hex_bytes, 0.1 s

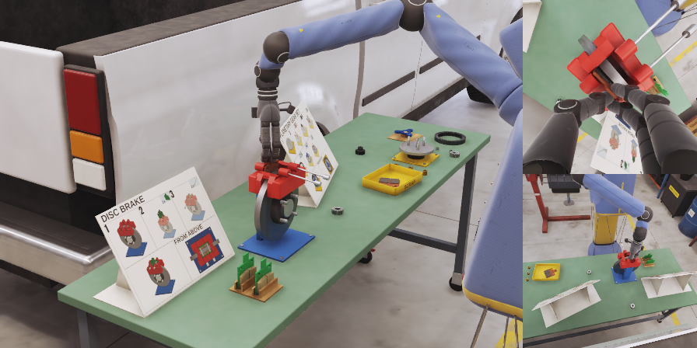R 20 829 2157, 1 99 -14, 21 -14 -97, 0, tips 0 -4 175, 15 11 177, -15 4 175. Base. Camera 1125, 0 38 92, 100 0 0

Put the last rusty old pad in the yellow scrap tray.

7FF8147A0800800800FFF800800800800800800800800800800800800
